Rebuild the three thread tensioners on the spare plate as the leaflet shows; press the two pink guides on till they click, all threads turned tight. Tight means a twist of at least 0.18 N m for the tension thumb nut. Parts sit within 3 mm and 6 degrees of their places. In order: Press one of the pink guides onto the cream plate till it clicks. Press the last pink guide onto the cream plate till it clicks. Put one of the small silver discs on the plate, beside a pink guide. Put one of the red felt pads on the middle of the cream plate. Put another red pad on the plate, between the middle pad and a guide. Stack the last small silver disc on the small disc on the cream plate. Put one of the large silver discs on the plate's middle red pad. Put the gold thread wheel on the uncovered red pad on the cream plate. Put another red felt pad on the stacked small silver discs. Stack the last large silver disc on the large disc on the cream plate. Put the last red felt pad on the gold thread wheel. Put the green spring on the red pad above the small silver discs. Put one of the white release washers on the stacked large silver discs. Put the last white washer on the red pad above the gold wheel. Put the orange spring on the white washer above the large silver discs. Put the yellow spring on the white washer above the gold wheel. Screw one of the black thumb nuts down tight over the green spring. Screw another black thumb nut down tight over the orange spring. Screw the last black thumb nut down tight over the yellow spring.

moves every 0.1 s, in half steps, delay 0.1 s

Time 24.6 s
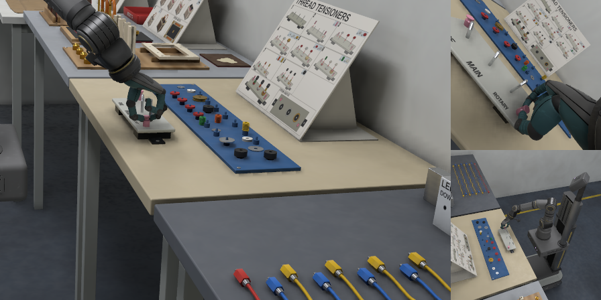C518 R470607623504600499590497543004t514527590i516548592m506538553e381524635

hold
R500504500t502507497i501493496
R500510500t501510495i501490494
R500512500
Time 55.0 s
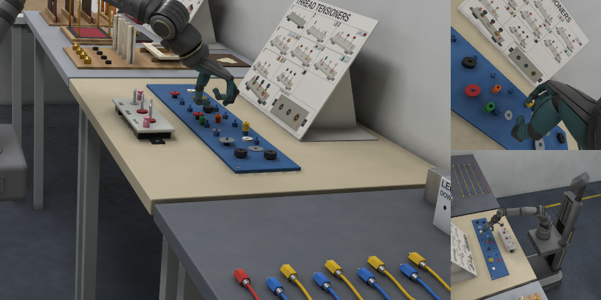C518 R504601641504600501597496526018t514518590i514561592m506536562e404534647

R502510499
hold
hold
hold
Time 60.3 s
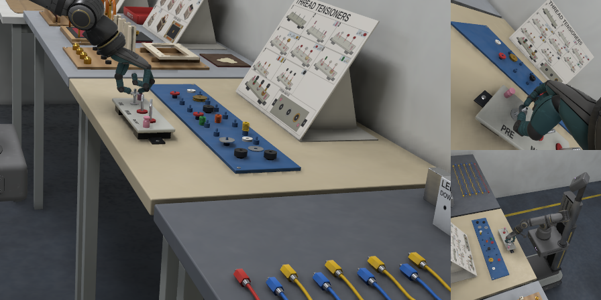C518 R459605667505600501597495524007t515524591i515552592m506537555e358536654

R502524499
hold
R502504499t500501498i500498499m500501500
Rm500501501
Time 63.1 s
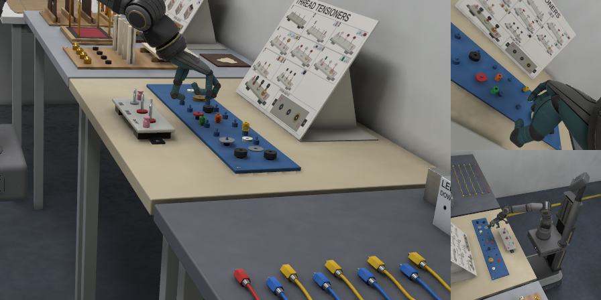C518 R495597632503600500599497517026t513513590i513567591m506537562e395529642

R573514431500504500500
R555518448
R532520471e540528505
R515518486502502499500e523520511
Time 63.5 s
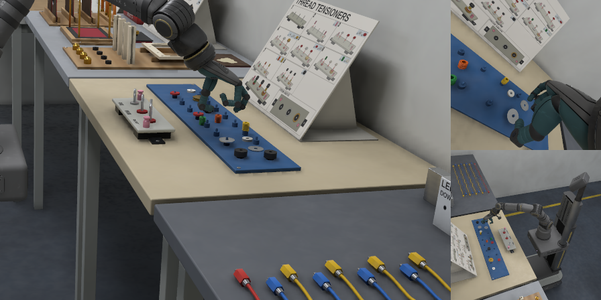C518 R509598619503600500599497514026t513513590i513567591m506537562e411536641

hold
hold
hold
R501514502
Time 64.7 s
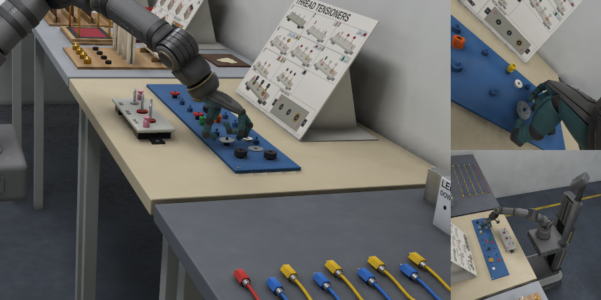C518 R511612618503600501599497513023t513515590i513564591m506537562e418543646

Ri500495500
Rt500501500i500495500
Rt500502500i500495500
Rt500504500i500500501
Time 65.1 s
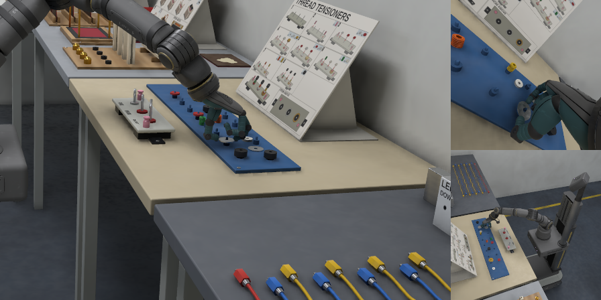C518 R511612618503600501599497513018t514517590i514558591m506537562e418543646

Rt500504500i500501500
Rt500501500i500498499
R500500500t500502499i501494498m500499498
Rm500500497
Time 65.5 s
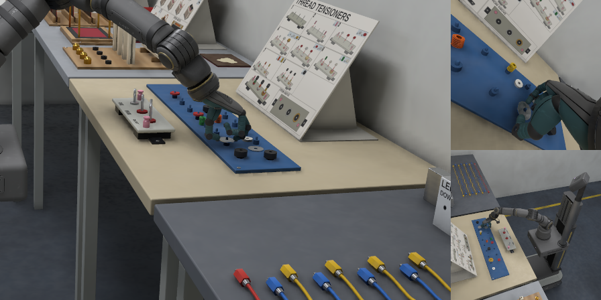C518 R511612618503600501599497513015t514520591i514558592m506537562e418543646

Rt500503499m500500497
Rm500500497
Rm500500497
R500496500
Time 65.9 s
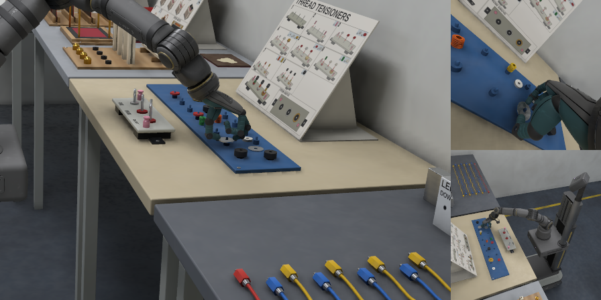C518 R511612618503600501599497513014t514520590i514557591m506537559e418543646

R500488500
R498474501
R493462504
R481458512
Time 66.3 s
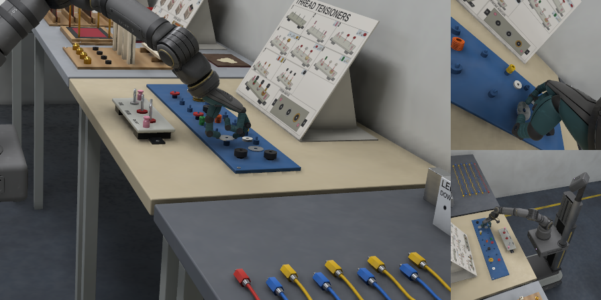C518 R511610618503600501599497513014t514521590i514557592m506537556e417542646

R469458522
R451464535
R437474544
R429482551
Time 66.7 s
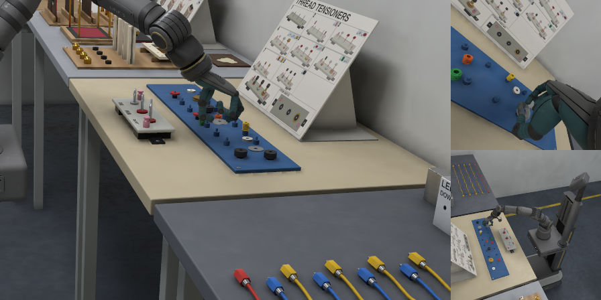C518 R505603621503600501599497513014t514521590i514557592m506537556e410538647

R427488551
R427488551
R427488551
R427488551e416500528
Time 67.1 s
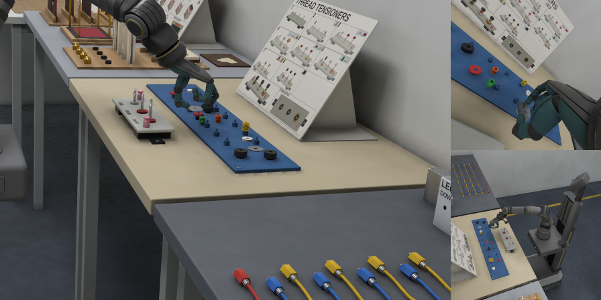C518 R492600631504600501599496513014t514521590i514557592m506537556e394532649

R425488552e417512539
R427488551e415522544
R429488551e416528542
R435492545
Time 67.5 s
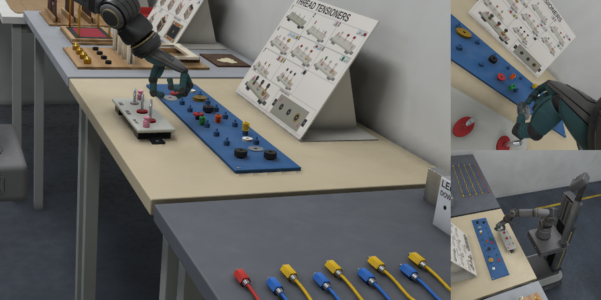C518 R478598640503600501599496513014t514521590i514557592m506537556e378533655

R444496541
R455502531
R467506523
R480508514
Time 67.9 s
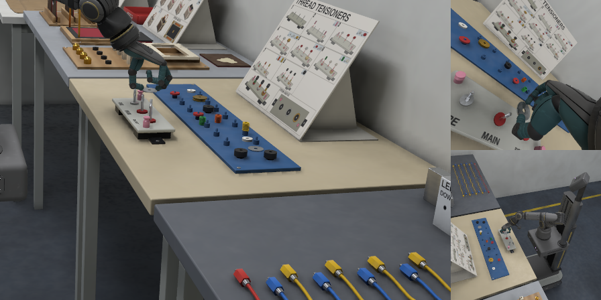C518 R467597648503600501599496513014t514521590i514557592m506537556e366538660

R492508506
R499506503
hold
hold
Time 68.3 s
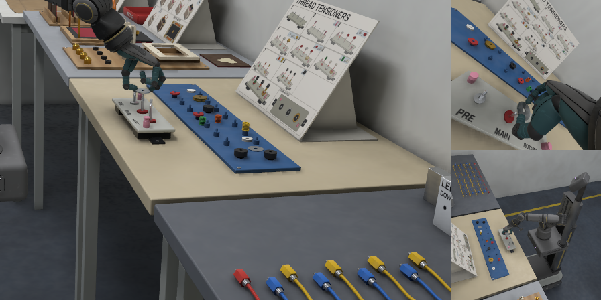C518 R465598650503600501599497513014t514521590i514557592m506537556e362540661

hold
R501504497
R502508499
R502514499
R502518499
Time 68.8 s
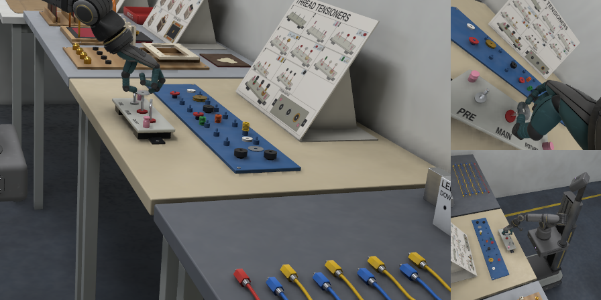C518 R465599650503600501599497513014t514521590i514557592m506537556e363539661

R500522500e504500503
R500524500
R502524499
R502526499
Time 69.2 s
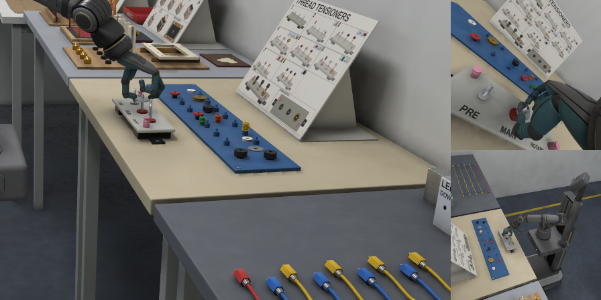C518 R464603650503600501599497513014t514521590i514557592m506537556e363539661

R501528497
R502524499
R500518500
R502510499
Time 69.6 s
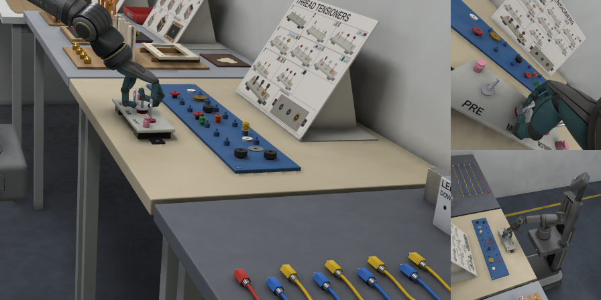C518 R465608650503600501599497513014t514521590i514557592m506537556e365537659

hold
hold
hold
Rt500501499i500497499
R500500500500502500500t500499500i500499500
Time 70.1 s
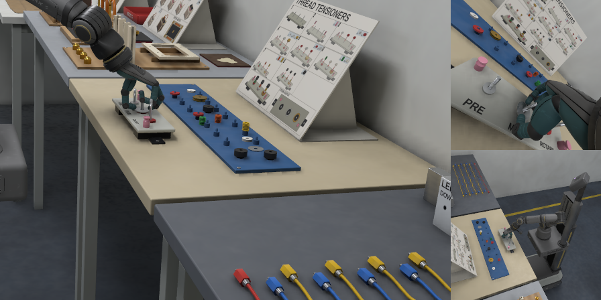C518 R465609650503600501599497513014t514521590i514557592m506537556e366537659

Ri500501500
R502498499500500500500t500498500i500502500
R502492499t500497500i500503500
R502482499t500497500i500504500
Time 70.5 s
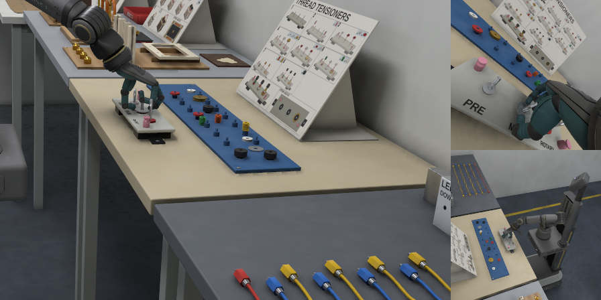C518 R464609650503600501599497512015t514519590i514558592m506537556e365537659

R500462500t499495500i499506500m500500502e487514513
R504446504500498500500t499498500i499503500m500499503e487518515
R520440532500492500500t498495500i499506499m500500505
R538448564498486501500
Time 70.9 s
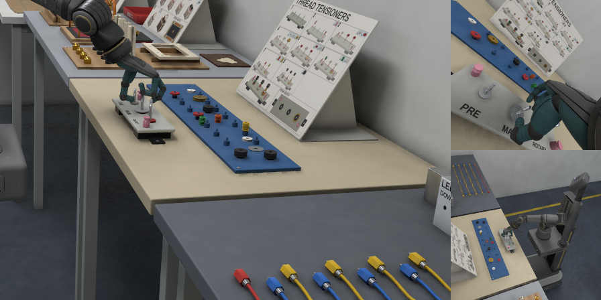C518 R465603651503600501599497513023t513515590i513563592m506537558e363539661

R554468592498480501500t500496500
R563486605500478500500e555498513
R566496612502478499500e564504517
R565500613502478499500e567514523
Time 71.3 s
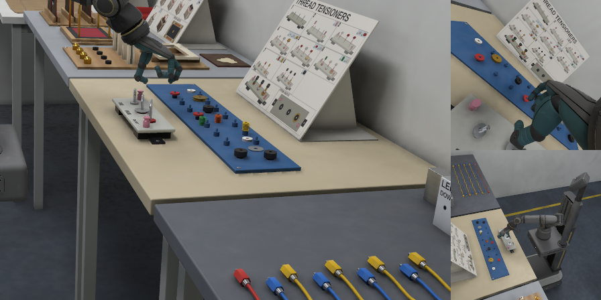C518 R473596665503600500597497524029t513511591i513568591m506537562e370539662

R565500613502478499500m500500501e570522524
R565500613502478499500
R566506612502478499500
R562516608502478499500
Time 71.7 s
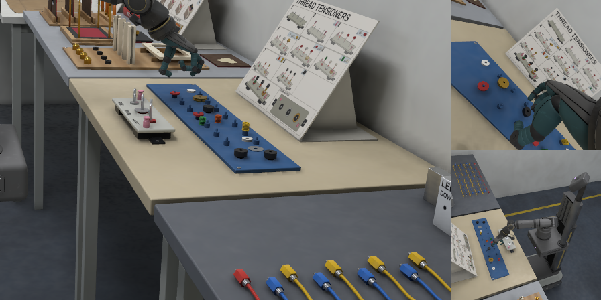C518 R485596686502600500593498537029t513510591i513568591m506537562e383543667

R550530583504482498500
R532538556504486498500
R518534527504492498500
R508524512502494499500
